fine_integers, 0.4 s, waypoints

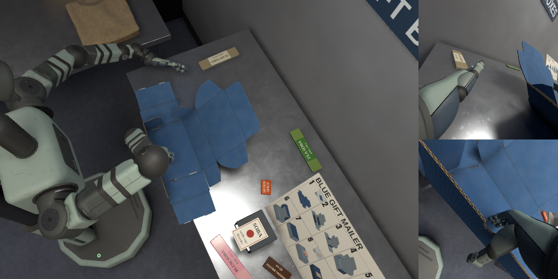R 383 -33 829, -29 0 -96, 96 -5 -29, 81, tips 13 -7 103, 18 89 104, 3 91 105, -10 91 102. L 578 293 844, -5 -96 -26, -100 5 -1, 25, tips 47 -87 62, 22 -120 81, 4 -128 86, -15 -119 85. Base. Camera 338 -501 2097, 20 33 -92, 90 -43 4
38312,-3334,82882,-21160,-20148,3055,8060,1270,-656,10276,1798,8939,10413,327,9123,10454,-1028,9059,10162,57828,29326,84370,13564,-14312,10477,2450,4708,-8729,6228,2229,-12040,8120,403,-12839,8558,-1457,-11906,8531,0,0,0

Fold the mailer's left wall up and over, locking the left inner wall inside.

37871,-3378,82086,-20845,-20007,3347,8060,1269,-557,10276,1797,8937,10417,526,8717,10666,-1022,9042,10167,57926,29253,84329,13556,-14306,10473,4124,6310,-4947,8598,1972,-10572,9499,303,-11339,9769,-1358,-11421,8919,0,3,3
